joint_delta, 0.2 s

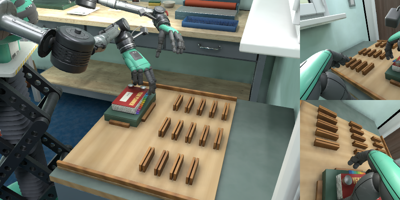R joints 70 17 -90 93 37 -109 126, 471 -49 80, 2 -3 -100, 61 -79 4, 79, tips 15 -1 124, 24 94 126, 6 94 125, -10 40 66, -21 39 59. L joints 62 39 -67 57 141 -60 -63, 573 129 137, -14 -61 -78, -55 71 -45, 96, tips 15 12 123, 21 -106 124, 4 -106 125, -13 -107 122, -28 -104 102. Torso joints 324. Base. Camera 446 -974 580, 5 86 -52, 100 -6 0

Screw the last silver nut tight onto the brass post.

R503501504504502495498500t500499500i500500500r500500500l500500500 B500500500
